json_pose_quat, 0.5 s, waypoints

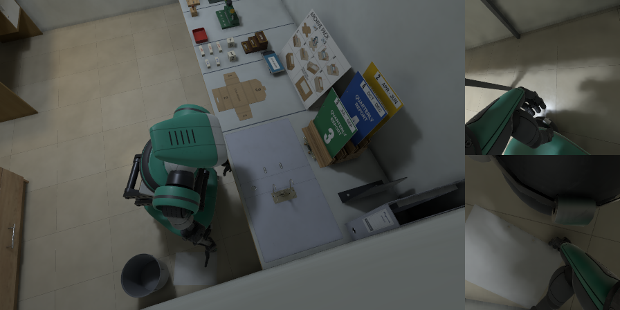R 207 -386 68, -8 -79 -61, -3 62 -79, 96, tips 15 -36 106, 21 130 107, 4 131 107, -13 131 104, -31 125 83. L 299 148 366, -21 -37 -90, -46 -77 43, 41, tips 15 -19 125, 21 -75 125, 4 -75 125, -12 -75 122, -27 -77 109. Base. Camera 451 -454 1922, -7 42 -90, 99 10 -3
{"right": {"position": [0.207, -0.386, 0.068], "rotation": [0.041, -0.006, -0.898, 0.438], "gripper": 0.096, "thumb": [0.015, -0.036, 0.106], "index": [0.021, 0.130, 0.107], "middle": [0.004, 0.131, 0.107], "ring": [-0.013, 0.131, 0.104], "little": [-0.031, 0.125, 0.083]}, "left": {"position": [0.299, 0.148, 0.366], "rotation": [0.213, 0.940, -0.259, -0.055], "gripper": 0.041, "thumb": [0.015, -0.019, 0.125], "index": [0.021, -0.075, 0.125], "middle": [0.004, -0.075, 0.125], "ring": [-0.012, -0.075, 0.122], "little": [-0.027, -0.077, 0.109]}, "base": [0.000, 0.000, 0.000]}

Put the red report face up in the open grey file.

{"right": {"position": [0.207, -0.391, 0.069], "rotation": [0.042, -0.007, -0.896, 0.442], "thumb": [0.014, -0.036, 0.106], "middle": [0.003, 0.130, 0.108], "little": [-0.031, 0.126, 0.083]}, "left": {"position": [0.300, 0.148, 0.366], "gripper": 0.040, "thumb": [0.015, -0.019, 0.124]}}
